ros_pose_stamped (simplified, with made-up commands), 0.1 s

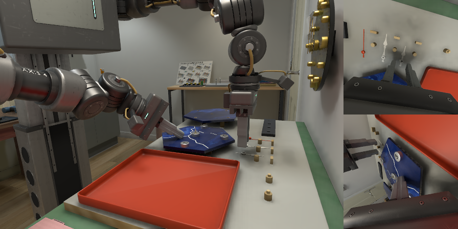R 429 75 55, 52 61 -60, -39 -45 -80, 0. L 592 109 54, 0 0 -100, 17 -99 0, 28. Base. Camera 737 -382 234, -57 79 -22, 82 57 -5
right_pose: {position: {x: 0.4290, y: 0.0749, z: 0.0550}, orientation: {x: -0.837, y: 0.311, z: -0.155, w: 0.422}}
right_gripper: {position: 0.0000}
left_pose: {position: {x: 0.5922, y: 0.1089, z: 0.0535}, orientation: {x: 0.997, y: 0.083, z: -0.001, w: 0.000}}
left_gripper: {position: 0.0281}
base: {forward: 0.0000, left: 0.0000, turn_left: 0.000}

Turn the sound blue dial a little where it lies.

right_pose: {position: {x: 0.4300, y: 0.0750, z: 0.0441}, orientation: {x: -0.843, y: 0.310, z: -0.152, w: 0.412}}
left_pose: {position: {x: 0.5756, y: 0.1311, z: 0.0804}, orientation: {x: 0.998, y: 0.070, z: -0.001, w: 0.000}}
left_gripper: {position: 0.0392}
